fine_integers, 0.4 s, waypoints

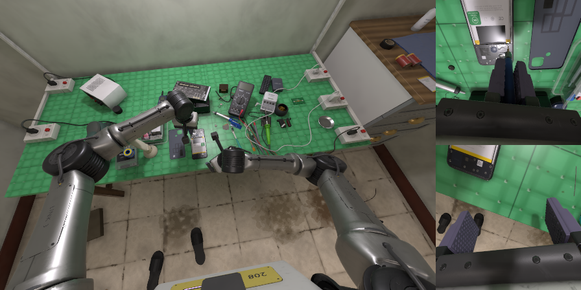R 415 -42 60, 37 21 -90, 49 -87 0, 94. L 566 71 89, 0 0 -100, 21 98 0, 13. Camera 219 -9 667, 40 -6 -92, -15 -99 0
41491,-4243,5965,-28685,-7460,-6409,9387,56566,7061,8877,3368,31221,53,1313

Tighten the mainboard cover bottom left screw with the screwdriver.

41451,-4248,5957,-28685,-7460,-6405,9387,56454,7093,8673,1512,31352,34,1613
